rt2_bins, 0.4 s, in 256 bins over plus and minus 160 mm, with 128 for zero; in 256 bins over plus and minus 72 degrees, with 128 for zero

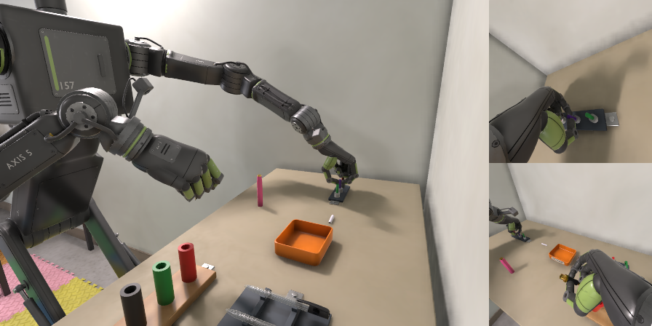R 480 -54 905, -9 55 -83, 99 14 -1, 0, tips 17 36 106, 19 55 108, 6 45 63, -10 43 56, -22 41 51. L 653 372 787, 0 0 -100, -90 -43 0, 0, tips 17 -35 106, 19 -54 107, 6 -43 72, -10 -40 64, -21 -39 58. Base. Camera 786 -435 1087, -47 84 -27, 88 48 -4

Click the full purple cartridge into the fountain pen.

0 128 128 128 128 128 128 255 128 128 128 128 128 128 128 128 128 128 128 128 128 128 128 128 128 130 128 128 128 255 128 127 128 129 130 127 128 128 125 128 128 125 129 128 126 128 128 128
